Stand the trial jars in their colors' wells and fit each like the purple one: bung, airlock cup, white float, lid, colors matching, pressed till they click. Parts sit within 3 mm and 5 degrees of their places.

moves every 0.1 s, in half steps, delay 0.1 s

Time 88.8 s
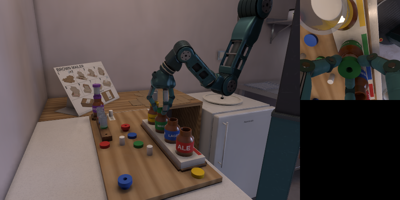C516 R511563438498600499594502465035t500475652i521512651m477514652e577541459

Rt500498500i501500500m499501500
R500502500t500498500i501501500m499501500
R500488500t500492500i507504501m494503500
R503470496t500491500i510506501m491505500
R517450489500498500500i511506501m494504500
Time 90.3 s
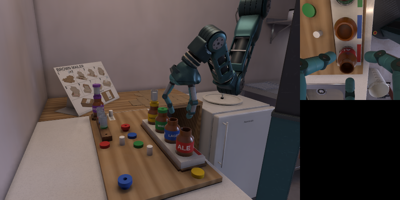C516 R528554401499600500599501484057t500463652i532519652m468519653e579535438

R527556411
R524566421
R520578432499500498500
R515586449
R511590467
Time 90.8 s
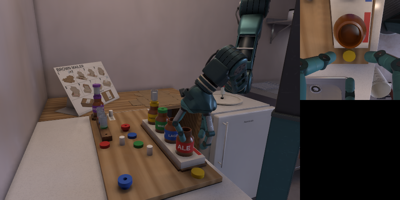C516 R534571380500600501599500485057t500463652i532519652m468519653e583532431

R507578483
R503558494
R500532500
hold
hold
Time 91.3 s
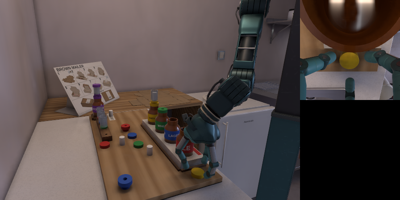C516 R535586376500600500599500485057t500463652i532519652m468519653e584533431

hold
R499510498t500503500i498499500m503498500
R499520498t500505500i496498500m505497500
R500520500t500505500
R500514500t500505500i496498500m505497500
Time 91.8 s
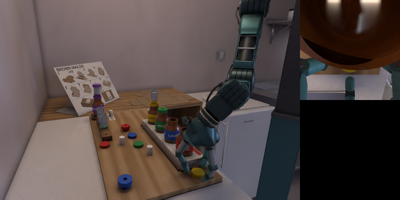C516 R535589376500600500599500485050t500468652i529517652m472516653e584533431

Rt500505500i496498500m505497500
Rt500505500
Rt500505500i497498500m505497500
Rt500505500i497498501m505497500
Rt500505500i497498501m505497500
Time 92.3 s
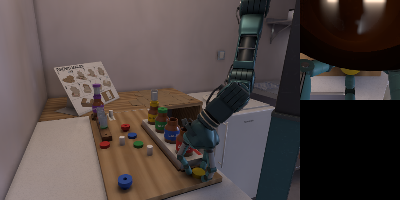C516 R535590376500600500599500485037t500475653i525515653m477513653e584533431

Rt500501500i501500500m505497500
Rt500501499i498499499m502499499
Rt500511496i486492494m514492494
Rt500521490i473485486m525485485
R499500503t500527486i466480479m533481478
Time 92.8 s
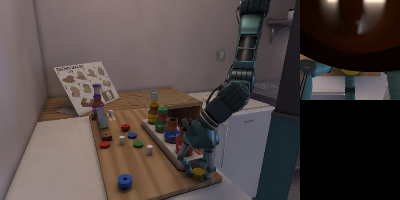C516 R535590376500600500599500485033t500478652i524514652m479512652e584533431

R498486501
R498468501
R495442503t500524487
R490422510
R483406518500498500500
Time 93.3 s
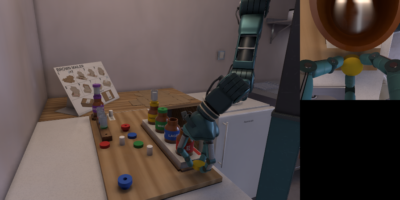C516 R534579377500600500599500485031t500479651i524514652m480512652e583533431

R476400527500496500500
R473404538500494500500
R469410548502494499500
R467424565502492499500
R465438578502490499500
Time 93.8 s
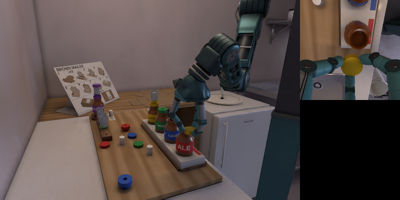C516 R527556388500600500599500490031t500479651i524514652m480512652e577531433

R465458591500490500500
R465470596500492500500
R467480599i466480478m532483479
R468484601502498499500m532483479
R469486603m532483479
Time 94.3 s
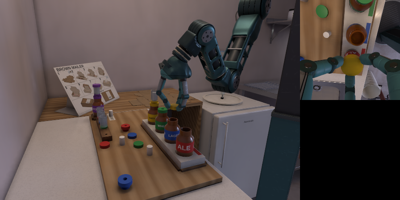C516 R517547416500600500600500496031t500479651i524514652m480512652e572535444

R468486601500502500500m532483479
R468484601501506502500m532484479
R468482601501510502500m532484479
R468480601502512499500m532484479
R468480601502514499500m532484479
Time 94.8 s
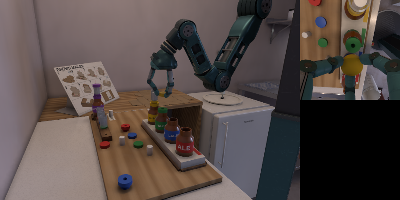C516 R510543440500600500599500490031t500479651i524514652m480512652e566535456

R468484597500514500500m532484479
R472490588500514500500m532484479
R480502563500512500500m532484479
R487514539m532484479
R495512516503504501500m532484479
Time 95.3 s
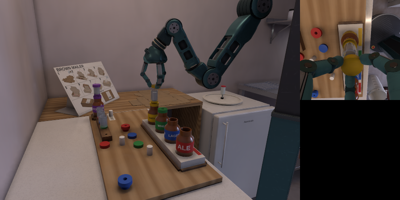C516 R503543459500600499598499479031t500479651i524514652m480512652e562535464

R500504504m532484479
Rm532484479
Rm532485479
Rm532485479
R496502497m532485479
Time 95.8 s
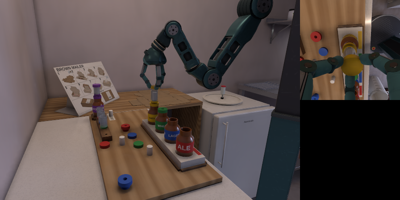C516 R503543460500600501598500479031t500479651i524514652m480512652e563535464

R493502495m532485479
R494506494m532485479
R498508496m532485480
R500512500m532485480
R501512502m532485480
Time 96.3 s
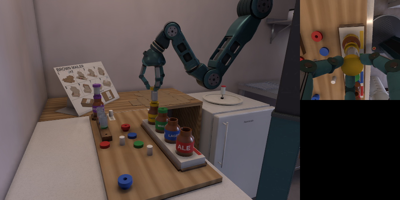C516 R502545459500600501598500479031t500479651i524514652m480512652e563535464

R501512502m532485480
R500510500m532485480
R500510500m532486480
R500512500m533486480
R500512500t501523488m533486480
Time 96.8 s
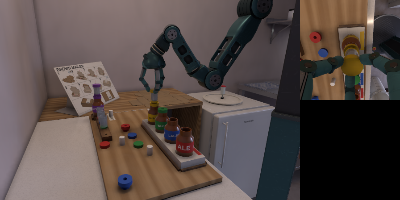C516 R502547459500600501598500479031t500479651i524514652m480512652e565536465

R500516500t501523488i467481479m533486480
R500520500t501523488m533486480
R500524500t501523488m533486480
R500526500t501523488m533486480
R497502499499500498500
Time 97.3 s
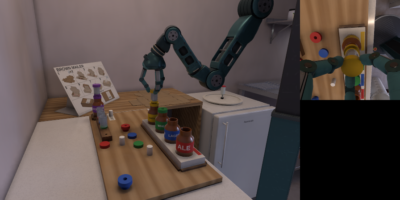C516 R502548459499600500598501479031t500479651i524514651m480512651e566537465

hold
R496504500t500524487i467481480m531482479
hold
hold
hold
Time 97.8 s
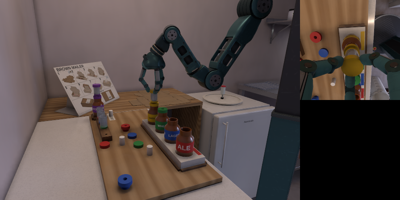C516 R502547459500600500598500479031t500479651i524514652m480512652e565536465

hold
R500504500t500515493i479488490m520488489
R500506500t500503499i496498499m504498499
Rt500499500i501500500m499500500
Rt500499500
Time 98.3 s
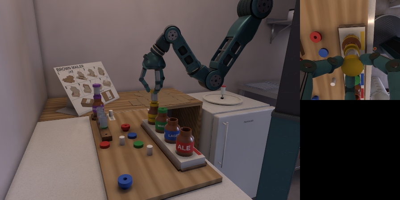C516 R502547459499600500598501479034t500478652i525515652m479512652e565536465

Rt500498500i501501500m499501500
R500502500t500498500i501501500m498501500
R500486500t500490500i506504500m493504500
R497470504t500487500i510506500m489506500
R486462512500498500500i508504500m491505500
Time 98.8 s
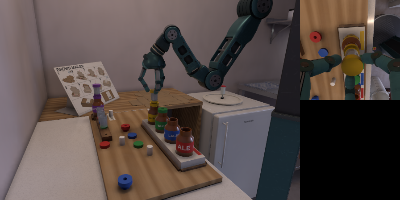C516 R502545459500600500598500479049t500469652i531518652m473516652e564536465

R470466521500496500500t500494500i503502500m495503500
R452488526499494498500t500498501i498499500
R443512524
R440542507
R443562487
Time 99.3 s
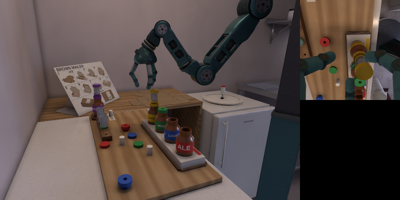C516 R490545464501600500598499482058t500463653i533519652m468519652e556531467

R446578472501502502500
R447586465501504502500
R447590465
R450592470
R455592476
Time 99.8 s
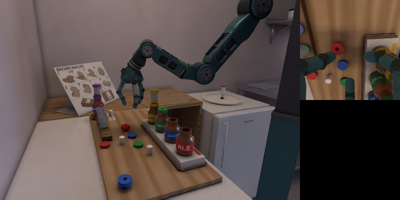C516 R476567456502600500598499480058t500463653i532519652m468519652e555529464

R466588480499502503500
R479572486
R490552494
R496528497
hold
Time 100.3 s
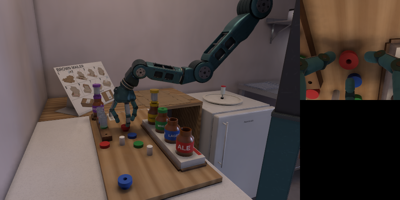C516 R471583453501600500598499479058t500463653i532519652m468519652e553528463

hold
hold
R500512500t500505500i496498500m504498500
R500524500
R500526500t500505500m504498500
R500518500t500505500i496498500m504498500
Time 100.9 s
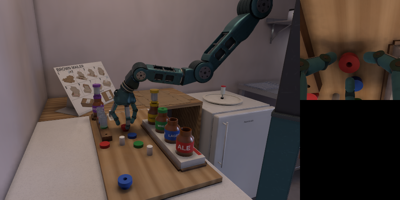C516 R471587453501600500598499479050t500468653i529517652m471517652e553528463

Rt500505500m504498500
R501502502t500505500i497498500m504498500
Rt500505500i497498500m504498500
Rt500505500i497498500m504498500
R500500500t500501500i497498500m504498500
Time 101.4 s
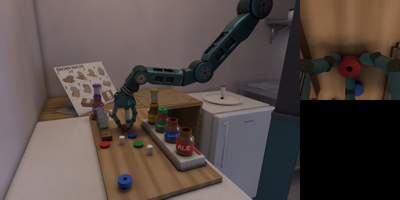C516 R471588453500600500598500479039t500474653i525514652m475514652e553528463

Ri497498501m499500500
Ri497498501
R500498500i496498500
R502488499t500502499i499499499m502499499
R506474494t500513495i486492493m516491494
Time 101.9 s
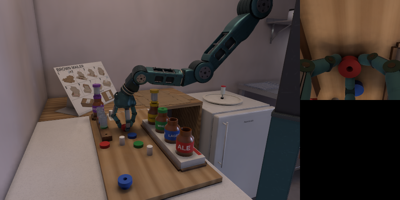C516 R471587453500600500598500479037t500474653i522513653m474515653e553528463

R518458479500498500500t500521490i476486486m526485487
R534448461t500523489i472484483m528484484
R547444445500498500500t500524488i472483482m529483483
R557446437502498499500t500526487i469482479m532481480
R560448431502496499500t500529484i466480475m535480476
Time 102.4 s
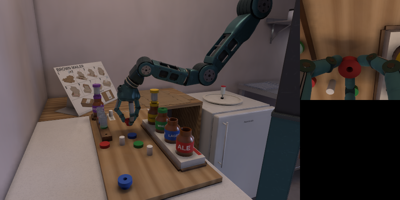C516 R479576445500600500598500480032t500476652i520512652m477513652e559532459

R562450430t500530483i465479473m536479474
R561454428
R564456429499500498500
R566460428
R568464429
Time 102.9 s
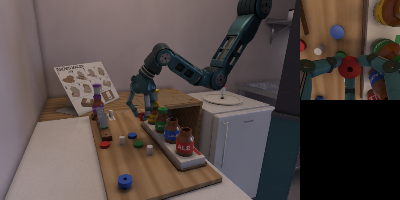C516 R495563426500600500598500482032t500477652i520511651m477513652e566534451

R570472428
R573476429499502498500
R577482431t500528485i467480477m534480478
R578486433499502498500t500523489i473483483m528483483
R575494437502502499500t500521490i474484484m526484485
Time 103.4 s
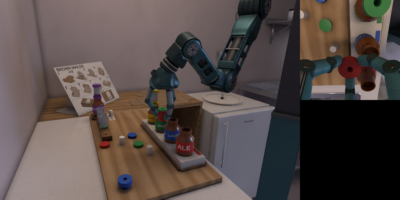C516 R514557408500600500598500481032t500477652i520512651m477513652e574534442

R569500442502502499500i474484484
R551508459i474484484
R531514474499502498500
R513510491
R504504498
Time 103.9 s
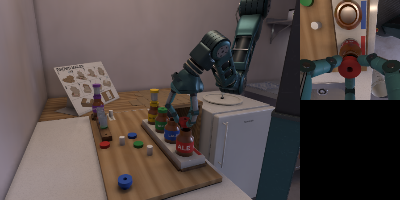C516 R528558397500600500598500479032t500476652i520512652m477513652e579535438

hold
hold
hold
R497502499i475484484
R497506499i475484484
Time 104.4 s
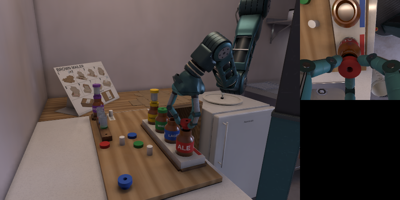C516 R528558397500600500598500479032t500476652i520512652m477513652e579535438

R498508501i475484484
R499510503i475484484m527484484
R500512500i475484484
R500512500i475484484
R502512499i475484484
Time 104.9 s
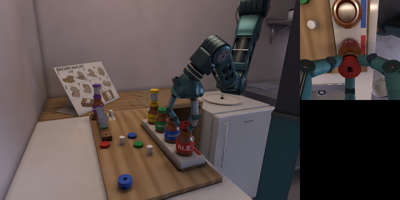C516 R527561397500600500598500479032t500476652i520512652m477513652e580535439

R500512500i475484484
R500512500i475484484
R500510500i475483484
R501512502t500523489i473482483m528483483
R500516500t500526486i470481479m532481479
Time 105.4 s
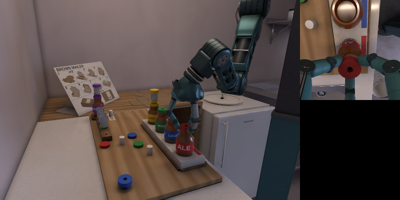C516 R528563397500600500598500479032t500476652i520512651m477513651e580536439

R500520500t500529484i467479475m535479476
R500524500i465478474m536479475
R500528500t500530483
R500530500
R500534500
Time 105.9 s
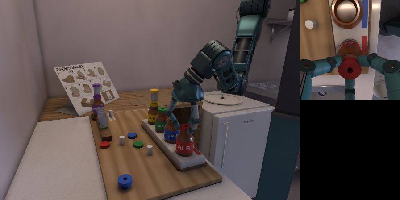C516 R528564397499600499598501479032t500477651i520512651m477513651e580536440

R495502496500500500500
hold
hold
hold
hold
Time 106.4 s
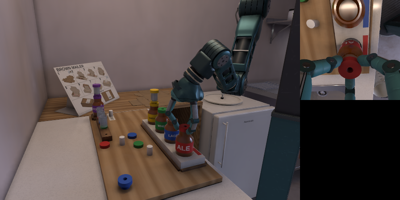C516 R527563396499600499598501479032t500477651i520512651m477513651e580536439

hold
Rt500522490i473485484m527484485
R497504499t500507498i491495497m509495497
Rt500499500i500500501m500500501
Rt500499500i501500500m499500500
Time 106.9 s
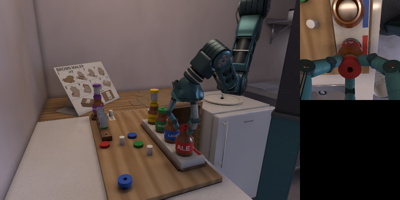C516 R527563396499600499598501479034t500475652i521512652m476514652e580536440

Rt500498499i501501499m499501499
R497502499t500498499i501501499m499501499
R500484500t500493500i506504500m495503500
R501464502500498500500t500490501i511506501m490506501
R499448507501490502500t500491501m492504501
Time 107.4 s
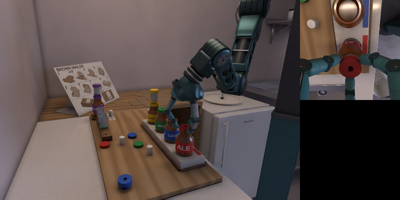C516 R527560396499600499598501480047t500468652i527516652m471517652e580535439

R494444510501482502500i506503501m496502501
R471450497501476502500
R447460481501472502500
R421472463502470504500
R407480450502472504500
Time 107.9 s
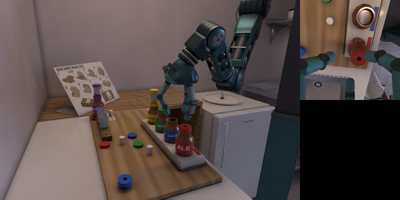C516 R517549394497600500600503501058t500463652i533519653m467519653e572530434

R402484441499474503500
R405486438499474503500
R409488433497474504500
R414490428497476504500
R424494427497478504500
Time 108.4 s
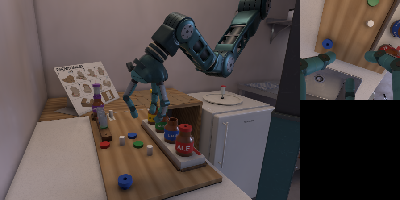C516 R493545377496600500597504524058t500463652i533519653m467519653e557511425

R435498430498480505500
R453504442497484504500
R470508457497490504500
R485508476497494504500
hold
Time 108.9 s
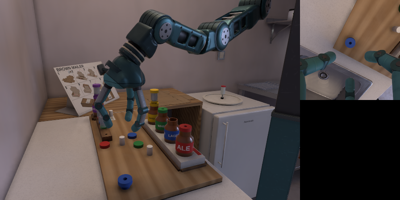C516 R482546364494600498593506536058t500463652i533519653m467519653e549491418

hold
hold
hold
R501506497
R501516497e499508498
